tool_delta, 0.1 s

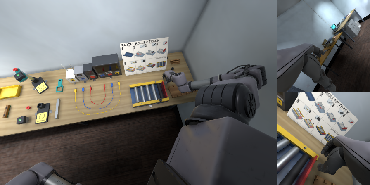R 229 802 439, 0 100 -1, -22 1 97, 33, tips 15 23 124, 23 71 125, 5 71 125, -11 40 66, -27 38 60. L -487 627 -348, 4 89 -45, 36 41 84, 96, tips 15 12 123, 26 -105 124, 5 -106 125, -16 -106 122, -40 -102 103. Base. Head -60 68. Camera 924, 0 93 37, 100 0 0

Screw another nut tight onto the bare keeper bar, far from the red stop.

R472548501499499503501t500500500i500500500m500501500r500500499l500500500 L500500500t500500500 B500500500
